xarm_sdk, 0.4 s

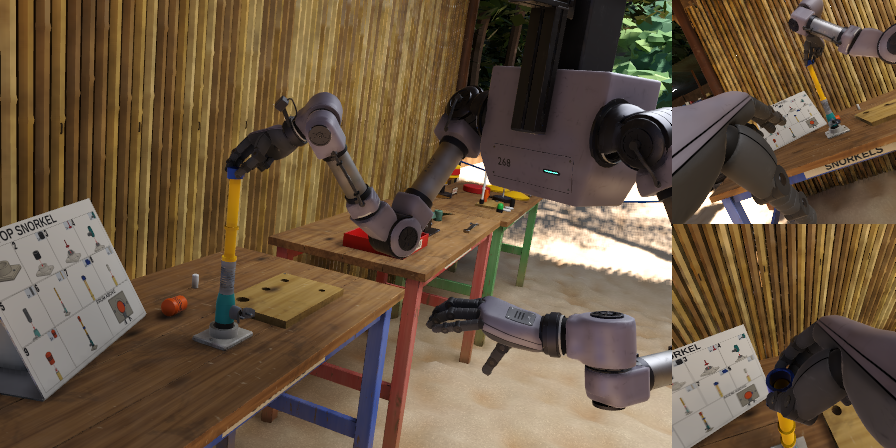R 560 -366 383, 63 -4 -78, -2 -100 4, 25, tips 16 26 124, 22 66 125, 5 66 124, -12 43 56, -28 40 51. L 391 181 203, 17 -64 -75, -52 59 -62, 96, tips 15 12 123, 26 -105 124, 5 -106 125, -16 -106 122, -40 -102 103. Base. Camera 1113 832 587, -55 -80 -22, -83 54 11
right.set_servo_cartesian([560.4, -366.3, 382.6, 177.2, -39.0, 0.5])
right.set_gripper_position(218)
right.move_thumb(15.8, 26.0, 123.8)
right.move_index(22.1, 65.6, 124.8)
right.move_middle(5.0, 65.6, 124.4)
right.move_ring(-11.8, 43.3, 55.9)
right.move_little(-27.8, 40.2, 50.9)
left.set_servo_cartesian([390.9, 181.1, 202.5, -140.1, -13.2, -149.5])
left.set_gripper_position(850)
left.move_thumb(15.0, 12.0, 123.1)
left.move_index(25.9, -105.4, 124.4)
left.move_middle(5.0, -106.2, 125.3)
left.move_ring(-16.1, -106.4, 121.7)
left.move_little(-39.7, -102.0, 103.2)
base.move(0.0, 0.0, 0.0)

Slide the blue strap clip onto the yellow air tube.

right.set_servo_cartesian([559.3, -364.2, 336.3, 178.2, -38.1, -0.1])
right.set_gripper_position(81)
right.move_thumb(22.8, 79.0, 90.8)
right.move_index(20.1, 36.6, 111.8)
right.move_middle(5.0, 37.3, 109.4)
right.move_ring(-11.7, 43.4, 55.9)
right.move_little(-27.6, 40.3, 50.8)
left.set_servo_cartesian([389.5, 182.0, 202.3, -140.1, -13.3, -149.5])
